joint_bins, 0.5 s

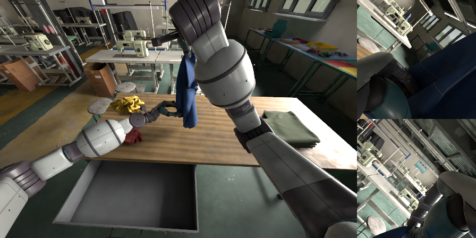R joints 80 13 -35 121 1 -108 25, 730 -38 1321, 54 -18 -82, 84 12 53, 0, tips 22 43 153, 31 61 154, 5 60 153. L joints 62 45 -62 101 107 -8 34, 732 -1 996, -3 -98 -18, -100 3 0, 40, tips 21 -28 153, 30 -88 154, 6 -88 155. Torso joints 500. Base. Head 0 45. Camera 184 0 1471, 71 0 -71, 0 -100 0

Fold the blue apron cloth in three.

128 128 128 128 128 128 128 0 128 128 128 128 128 128 128 128 128 128 128 128 128 128 128 128 87 128 128 128 128 128 128 128 128 128 128 128 128 128 128 128
